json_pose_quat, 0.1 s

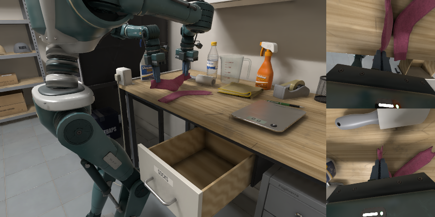R 537 -6 875, 3 10 -99, 19 -98 -9, 3. L 348 -16 875, 6 -8 -99, -7 -99 8, 3. Base. Camera -185 -761 1105, 56 74 -38, 79 -61 -3
{"right": {"position": [0.537, -0.006, 0.875], "rotation": [0.048, -0.994, -0.093, -0.018], "gripper": 0.003}, "left": {"position": [0.348, -0.016, 0.875], "rotation": [0.040, 0.998, -0.035, 0.031], "gripper": 0.003}, "base": [0.000, 0.000, 0.000]}

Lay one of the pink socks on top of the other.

{"right": {"position": [0.544, -0.041, 0.863], "rotation": [0.077, -0.997, -0.005, -0.018], "gripper": 0.000}, "left": {"position": [0.355, -0.039, 0.862], "rotation": [0.035, 0.999, 0.000, 0.034], "gripper": 0.001}}
